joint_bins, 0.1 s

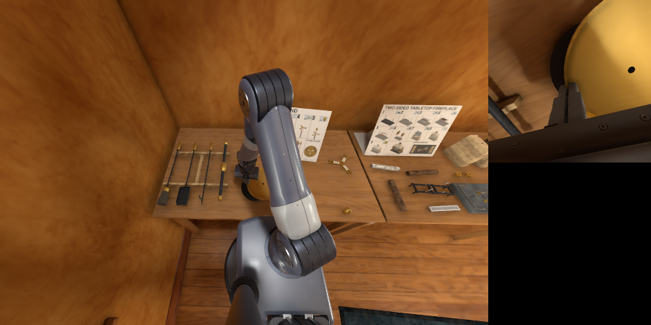R joints -23 53 108 -2 20 34, 385 138 68, 0 -2 -100, -14 -99 2, 2. Torso joints 583. Base. Head 0 57. Camera 11 154 835, 54 0 -84, 0 -100 0

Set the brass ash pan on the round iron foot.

124 130 124 129 130 132 0 128 128 128 128 128 128
